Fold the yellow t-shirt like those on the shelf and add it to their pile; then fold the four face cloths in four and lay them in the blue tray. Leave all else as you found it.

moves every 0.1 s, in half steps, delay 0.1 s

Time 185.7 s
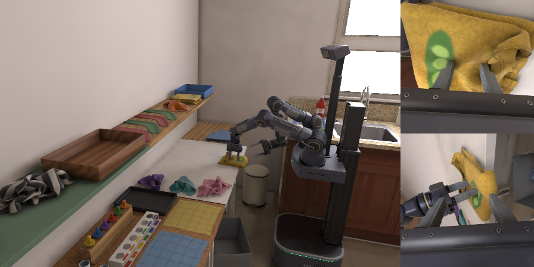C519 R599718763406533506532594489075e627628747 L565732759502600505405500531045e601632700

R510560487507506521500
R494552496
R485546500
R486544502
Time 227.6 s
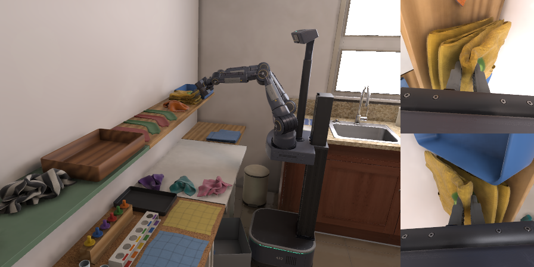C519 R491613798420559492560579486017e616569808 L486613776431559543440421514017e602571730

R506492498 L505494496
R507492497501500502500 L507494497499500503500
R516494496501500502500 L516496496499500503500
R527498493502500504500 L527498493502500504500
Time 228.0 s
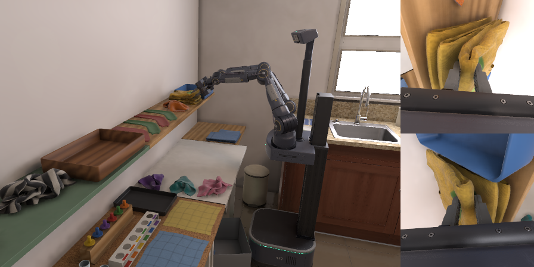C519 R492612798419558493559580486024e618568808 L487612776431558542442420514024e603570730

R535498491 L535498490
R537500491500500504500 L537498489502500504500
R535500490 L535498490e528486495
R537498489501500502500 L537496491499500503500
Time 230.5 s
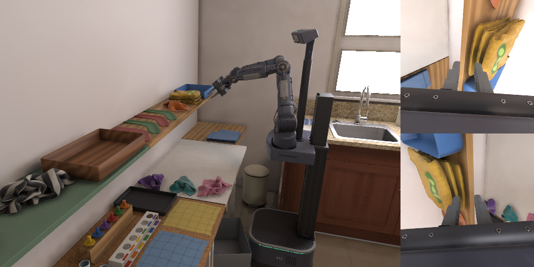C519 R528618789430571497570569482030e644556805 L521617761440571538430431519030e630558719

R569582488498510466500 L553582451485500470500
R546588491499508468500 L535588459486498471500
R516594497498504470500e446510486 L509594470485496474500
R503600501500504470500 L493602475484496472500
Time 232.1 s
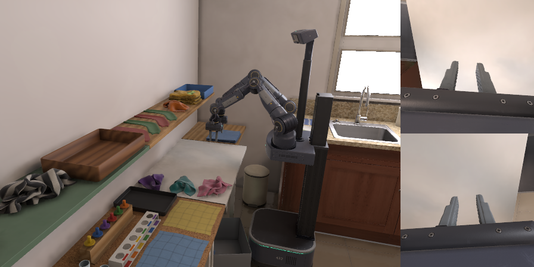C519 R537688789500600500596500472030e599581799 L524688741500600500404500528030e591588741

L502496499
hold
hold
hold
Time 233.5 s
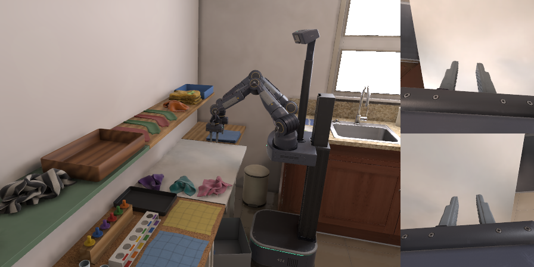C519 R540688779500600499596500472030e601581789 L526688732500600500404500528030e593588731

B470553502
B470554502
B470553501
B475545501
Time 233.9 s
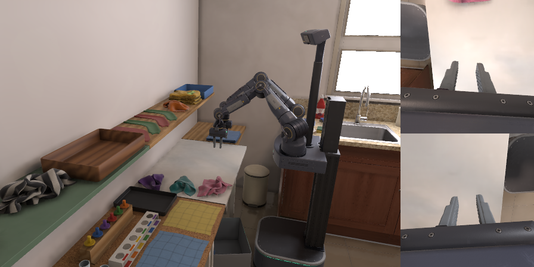C519 R545688754500600500596500473030e606581765 L531688706500600500404500527030e598588707

B479537501
B486525501
B493512501
hold
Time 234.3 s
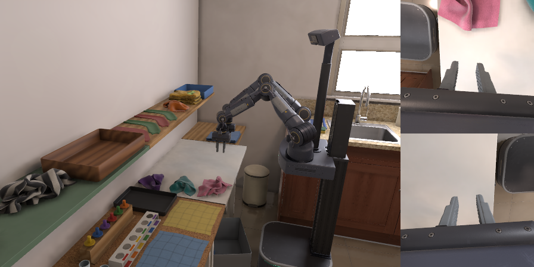C519 R547688740500600500596500473030e609581752 L534688692500600501404500527030e601588694

B501501500
B501503499
B500506500
B500508500
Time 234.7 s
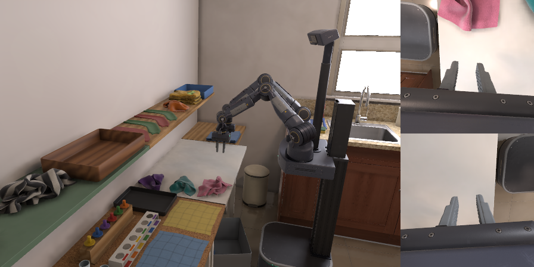C519 R547688740500600500596500473030e608581751 L533688693500600500404500527030e600588693

L503498497 B500509500
B500510500
B500510500
B501510500
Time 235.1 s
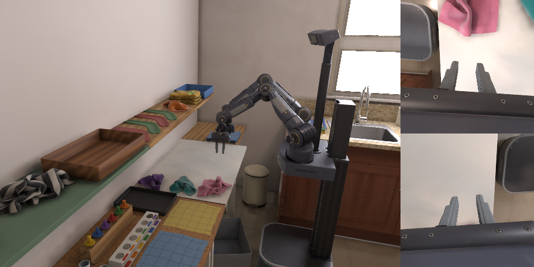C519 R546688736500600500596500473030e607581747 L532688688500600500404500527030e599588689

B501511500
B500511500
B500510500
B500509500
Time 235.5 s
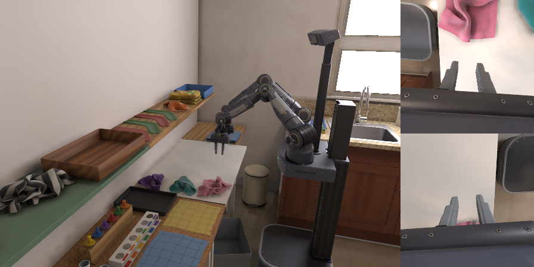C519 R544688732500600500596500473030e606581743 L531688684500600500404500527030e598588685

B500509500
B500508500
B500506500
B500504500
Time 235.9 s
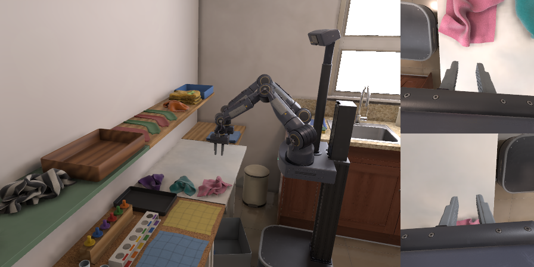C519 R543688729500600500596500473030e605581740 L530688681500600500404500527030e597588682

B500503500
hold
hold
hold
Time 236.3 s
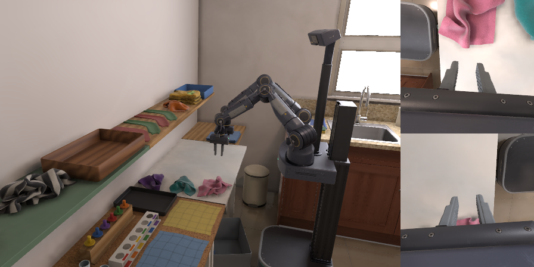C519 R543688728500600500596500473030e605581739 L530688681500600500404500527030e597588681

B500501500
hold
B500502500
B500502500
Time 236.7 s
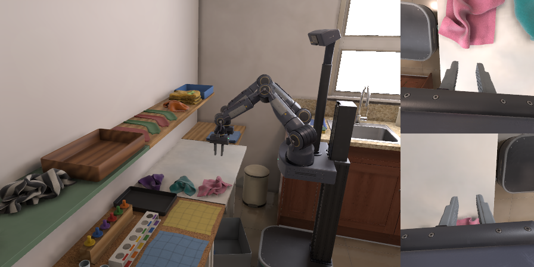C519 R543688728500600500596500473030e604581739 L530688680500600500404500527030e597588681

B501503500
B501503500
B500503500
B500503500
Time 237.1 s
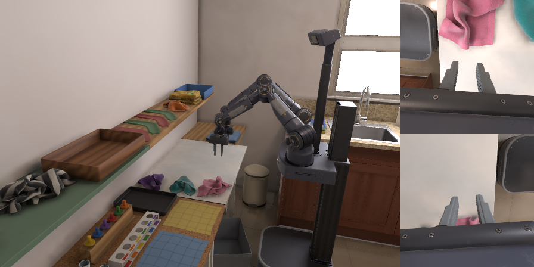C519 R542688727500600500596500473030e604581738 L529688679500600500404500527030e596588680

B500504500
B500504500
B500504500
B500505500
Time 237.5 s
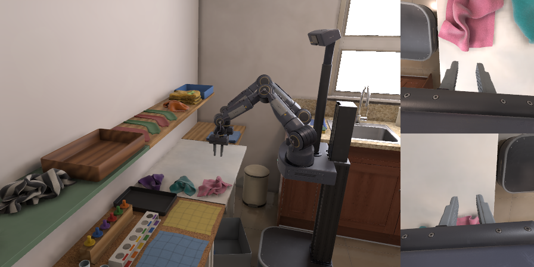C519 R542688725500600500596500473030e604581736 L529688677500600500404500527030e596588678

B500505500
B500505500
B500505500
B500505500
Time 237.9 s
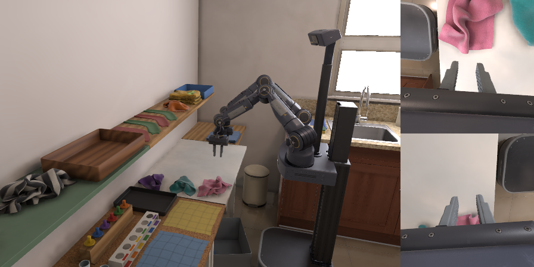C519 R541688724500600500596500473030e603581734 L528688676500600500404500527030e595588676

B500506500
B500506500
B500506500
B501505500
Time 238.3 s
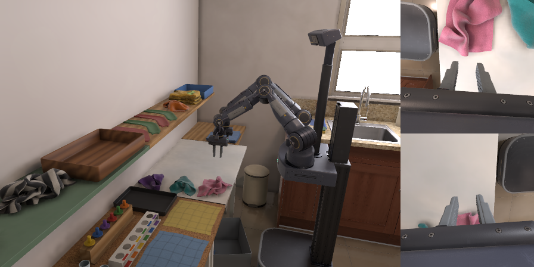C519 R541688721500600500596500473030e602581732 L527688673500600500404500527030e594588674

B501506500
B500500500
hold
hold
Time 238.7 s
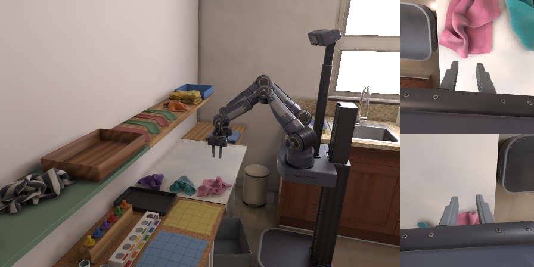C519 R540688720500600500596500473030e602581731 L527688672500600500404500527030e594588673

hold
hold
hold
hold
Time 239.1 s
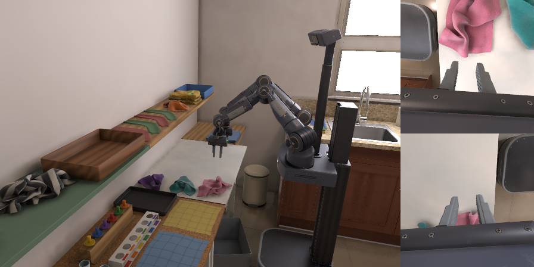C519 R541688721500600500596500473030e602581731 L527688673500600500404500527030e594588673

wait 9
B500499500
B500497500
B500495500
B500494500
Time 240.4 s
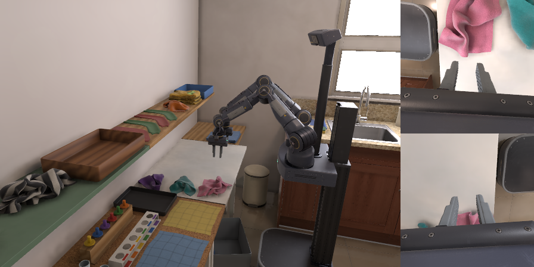C519 R541688722500600500596500473030e602581732 L527688674500600500404500527030e594588674

B500500500
B496508500
B488518501
B479526502
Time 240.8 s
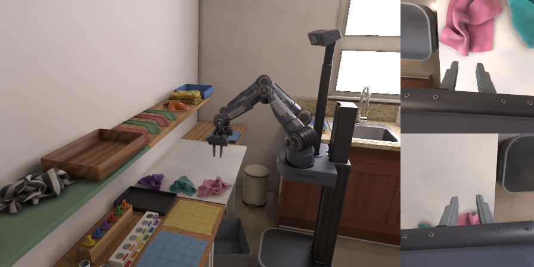C519 R542688717500600499596500473030e603581730 L529688669500600500404500527030e595588671

B475530502
B479526502
B489513501
B498507500
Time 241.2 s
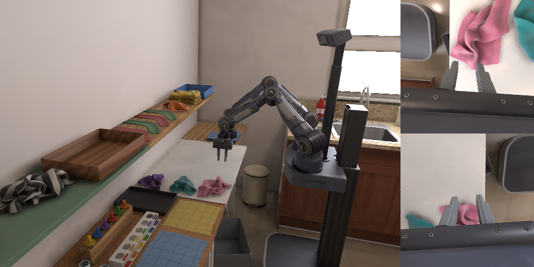C519 R547688705500600500596500474030e608581717 L534688657500600501404500526030e600588659

B503510500
B505521500
B505531500
B506541500
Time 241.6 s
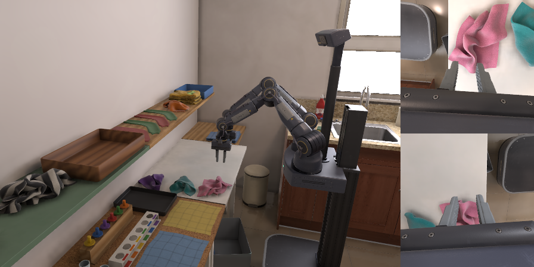C519 R543688700500600499596500473030e604581711 L530688652500600500404500527030e597588653

B507548501
B509554500
B510560500
B511566500
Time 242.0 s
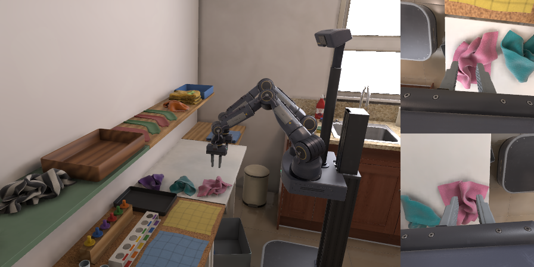C519 R534688680500600499596500473030e595581691 L521688632500600500404500527030e587588633

B511569501
B512571500
B512572500
B513574500
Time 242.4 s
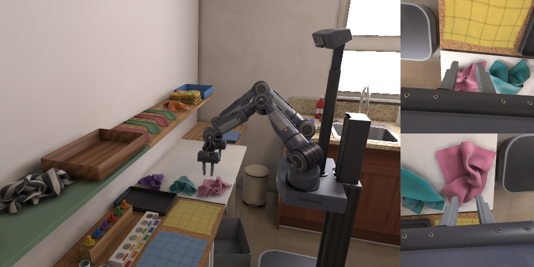C519 R521688654500600500596500474030e582581665 L508688606500600500404500526030e575588607

B512572501
B511569501
B510565500
B510558500
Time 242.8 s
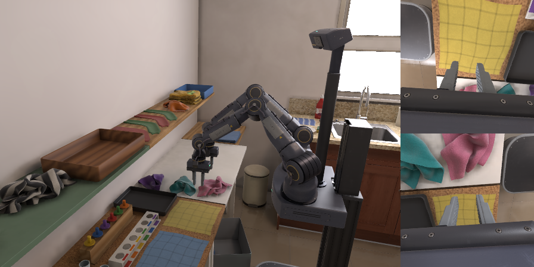C519 R507688624500600500596500474030e570581638 L494688576500600500404500526030e563588580

B509552500
B508545501
B506536500
B504528500
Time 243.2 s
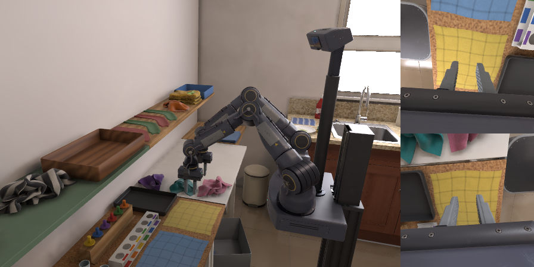C519 R500688610500600500597500474030e562581621 L487688562500600500403500526030e554588563

B503519500
B501509501
hold
hold
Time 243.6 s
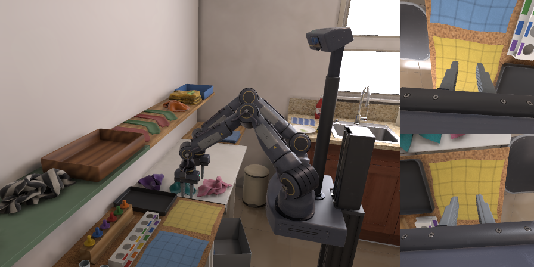C519 R498688605500600500597500474030e560581616 L485688557500600500403500526030e552588558

hold
hold
hold
hold
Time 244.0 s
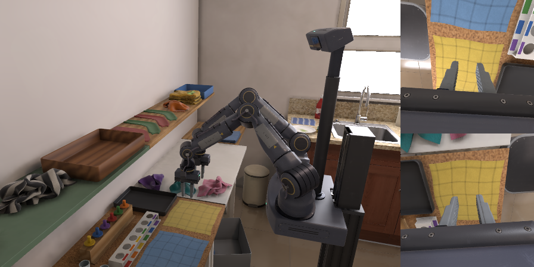C519 R498688605500600500597500474030e560581617 L485688557500600500403500526030e552588558

hold
R482526510 L482526510
R465552519 L462554518
R453570527500502500500 L449572524
R455566526500502500497 L449566524500502500497
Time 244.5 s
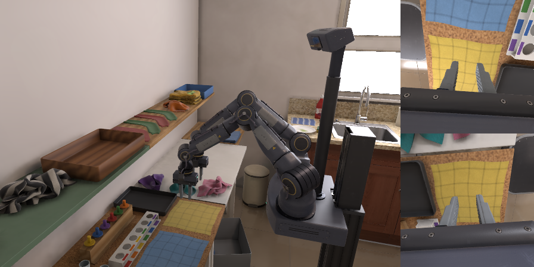C519 R493695608500600500597500474030e553590618 L480695560500600500403500526030e545597559

R456566525 L453564522e453578503
R456566525 L453564522e457582501
R455566526501502502500 L453566522e456586495
R454566524 L449568524501502502500
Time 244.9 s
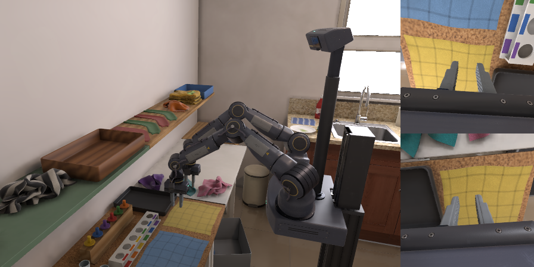C519 R482711614501600500596499473027e545605619 L468711565501600500404501527027e536613559

R454566524 L451568523
R457564523 L455564521
R474558515 L473558514
R492552506 L491550504
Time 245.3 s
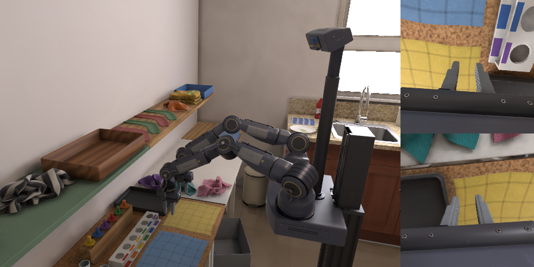C519 R474723618501600500596499472027e541624618 L460723570501600500404501528027e528630554

R502546499 L500546500
R502544499 L502544499
R502534499 L504534498
R502520499 L502518499
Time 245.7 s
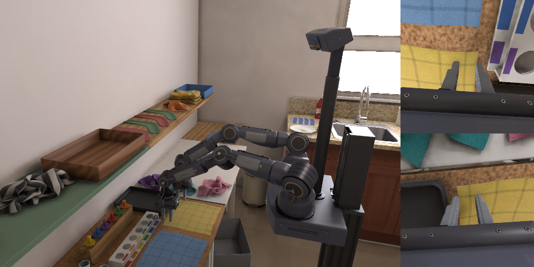C519 R474734619500600500596500472027e540632618 L459734570500600500404500528027e527638553

R502508499 L502510499
R504508498 L502510499
hold
R502502499
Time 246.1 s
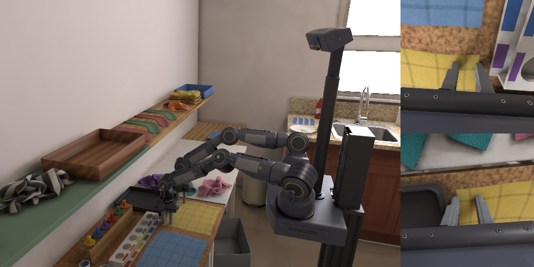C519 R474735619500600500596500472027e540633618 L459735570500600500404500528027e527639552

hold
hold
R502502499500500500490 L502502499500500500490
hold
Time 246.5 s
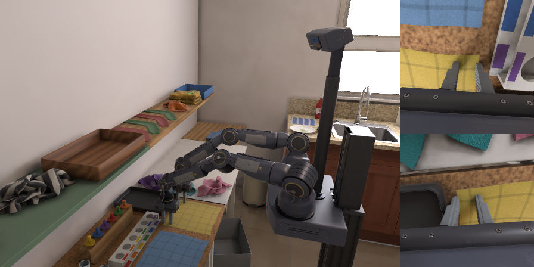C519 R474735619500600500596500472027e540633617 L459735570500600500404500528027e526640552

hold
hold
R504502498
hold
hold
R504502498500500500491 L504502498500500500491
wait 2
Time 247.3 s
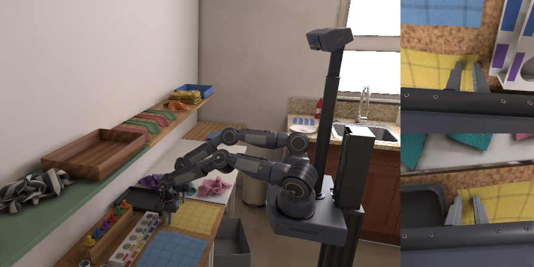C519 R474735619500600500596500472018e540633617 L459735570500600500404500528018e526640552

hold
hold
hold
R504502498500500500495 L504502498500500500495
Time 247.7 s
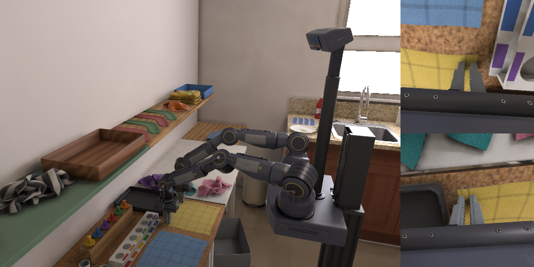C519 R474735619500600500596500472008e540633617 L459735570500600500404500528008e526640552

hold
hold
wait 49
R502490499 L504492498
R502480499500500500516 L504480498500500500516
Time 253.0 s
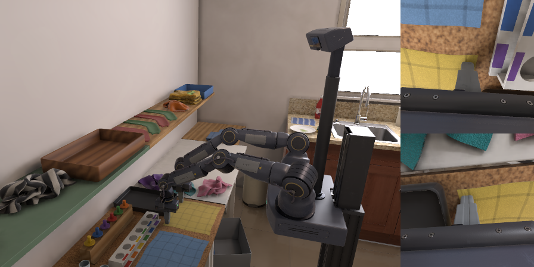C519 R474735619500600500596500472000e540633618 L459735570500600500404500528000e527639552

R506480498 L506480498
R514490496500500500532 L513488495500500500532
R517498495 L517498495e509494511
R517498495500500500540 L517498495500500500532e511496515
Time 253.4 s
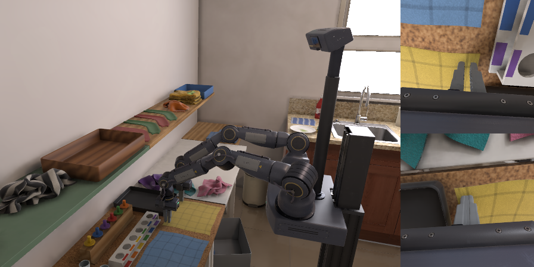C519 R476733618500600500596500472019e540629618 L461733569500600500404500527031e528635554

R517498495500500500529 L516500496e509494511
R516498496 L516500496
R510504498 L511504495
R504512498 L506510498
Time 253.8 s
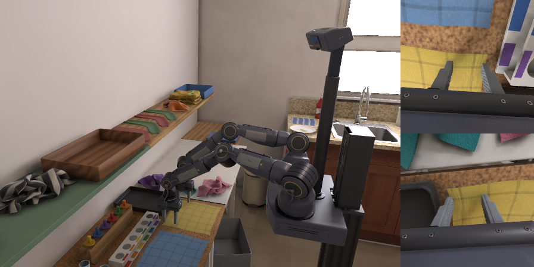C519 R478733618500600500596500472048e540626619 L463733569500600500404500528048e530633556

R502514499 L502512499
R504512498 L502512499
R502506499
hold
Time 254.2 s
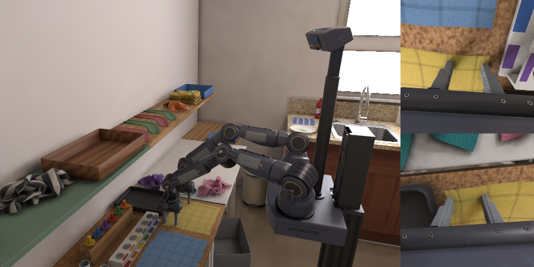C519 R478735617500600500596500472048e540628618 L463735569500600500404500528048e529635556

hold
R503502501500500500495 L502504499500500500495
hold
hold
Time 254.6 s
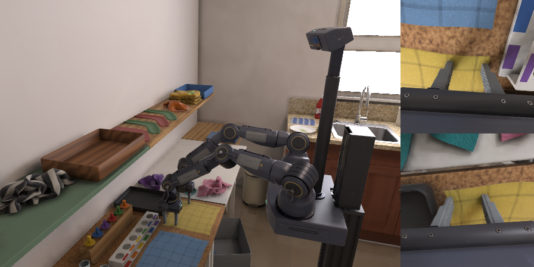C519 R478735618500600500596500472043e540628618 L463735569500600500404500527044e529635556

hold
R502502499500500500496 L503502497500500500495
hold
hold
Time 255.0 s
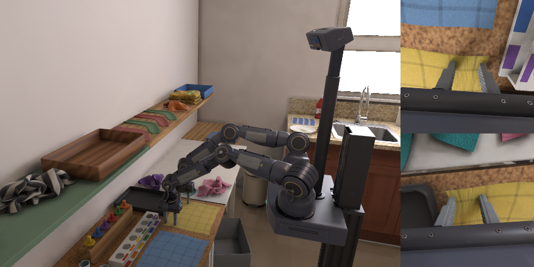C519 R478735618500600500596500472040e540628618 L463735569500600500404500527039e529635556

R504502498500500500495 L502504499500502500496
hold
hold
R504502498500500500496 L502502499500500500495
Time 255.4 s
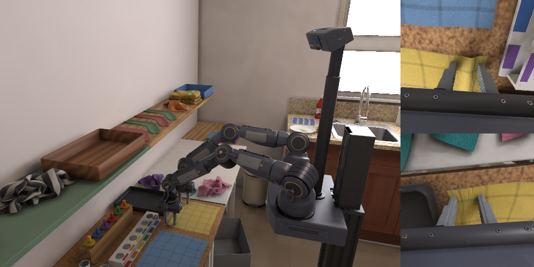C519 R478735618500600500596500472032e540628618 L463735569500600500404500528032e529635556

hold
hold
hold
R502502499500500500495 L503504497500500500496
hold
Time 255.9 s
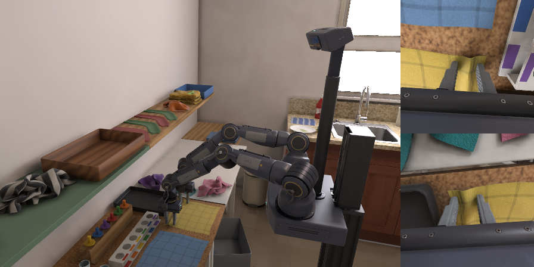C519 R478735618500600500596500472027e540628618 L463735569500600500404500528028e529635556

hold
hold
R502502499500500500496 L504502498500500500495
hold
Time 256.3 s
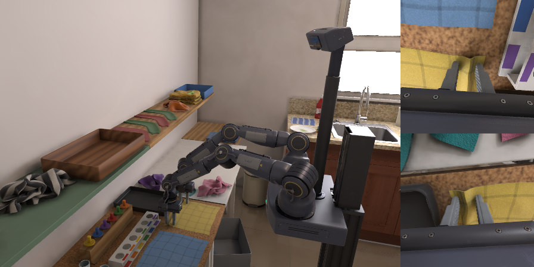C519 R478735618500600500596500472024e540628618 L463735569500600500404500528023e529635556

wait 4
R504502498500500500495 L503504497500500500496
hold
hold
hold
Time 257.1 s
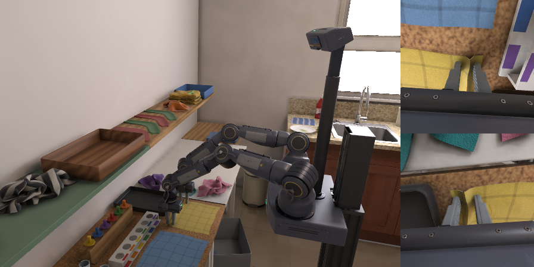C519 R478735618500600500596500472023e540628618 L463735569500600500404500528020e529635556

hold
hold
R502502499500500500496 L501502497500500500495
hold
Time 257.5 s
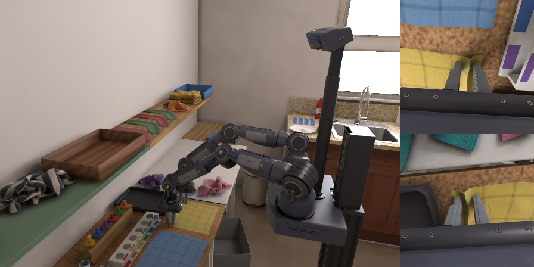C519 R478735618500600500596500472016e540628618 L463735569500600500404500528016e529635556

hold
hold
R504502500500500500495 L502504499500500500495
hold
hold
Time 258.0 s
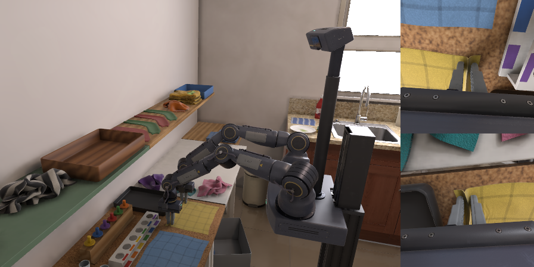C519 R478735618500600500596500472011e540628618 L463735569500600500404500528011e529635556

hold
R502502499500500500494 L503502497500500500494
R502502499500500500494 L503502497500500500494
hold
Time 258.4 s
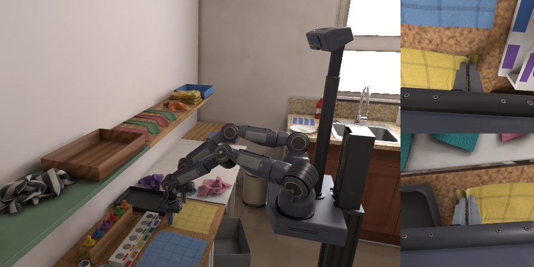C519 R478735618500600500596500472003e540628618 L463735569500600500404500528003e529635556

hold
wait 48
R506486498502500504500 L506488498502500504500
R506470499502500506500 L507472497502500506500
R506458499504500509500 L507458497501500508500
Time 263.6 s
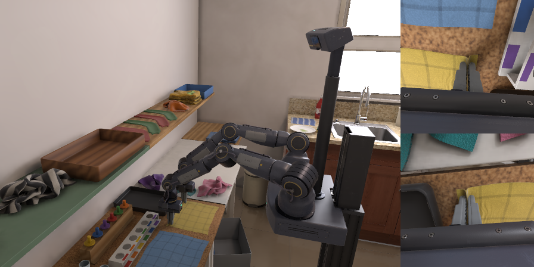C519 R478732618497600501596503472003e541624619 L464732569497600501404497528003e530631557

R507458497504500509500 L507458497502500510500
R518460492503500512500 L517458495503500512500
R530464489504500514500 L528462490504500514500
R537464489504500516500 L537462489504500516500e539436520
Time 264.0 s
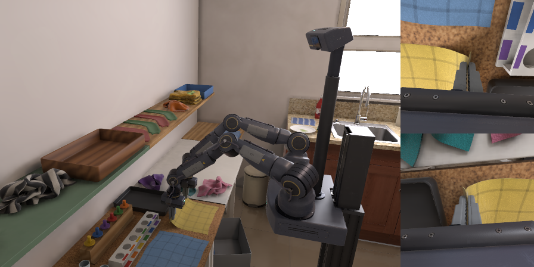C519 R482725616490599503595511472003e543611618 L467725568490599503405489528003e536619561

R538464488505500517500 L538466486505500517500
R542474486506500519500 L539474485506500519500
R546482485506500519500 L543482484504500520500
R549488483506498519500 L549488483504500520500
